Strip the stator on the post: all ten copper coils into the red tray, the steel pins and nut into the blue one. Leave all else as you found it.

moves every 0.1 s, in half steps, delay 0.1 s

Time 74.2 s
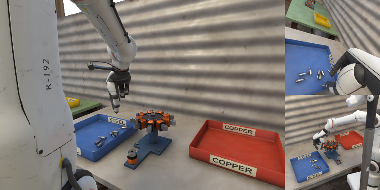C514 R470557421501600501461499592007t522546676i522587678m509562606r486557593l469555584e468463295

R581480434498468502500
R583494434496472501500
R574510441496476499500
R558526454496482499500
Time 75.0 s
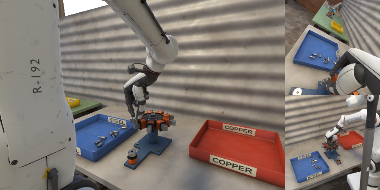C514 R491564405500600501438499579007t522546676i522587678m509562606r486557593l469555584e471463295

R500520498
hold
R501498496
hold
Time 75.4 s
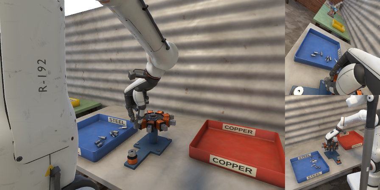C514 R491566405500600500438500579007t522546676i522587678m509562606r486557593l469555584e472463297

Ri500499500
Rt499504500i500495500
Ri500495500
Rt500504500i500494500
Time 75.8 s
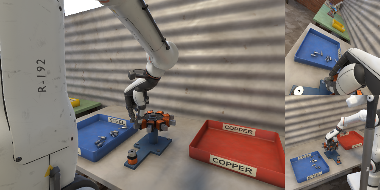C514 R492566405500600500438500579003t521548676i522584679m509562606r486557593l469555584e472463297

Rt500501500i500497499
Rt501512496i502487495m500500497r500500498l501501498
Rt502522492i504477491m500499495r500500496l501501496
Rt503527489i505472488r500500496
Rt503526490i505473489m500500495r500500496l501501496
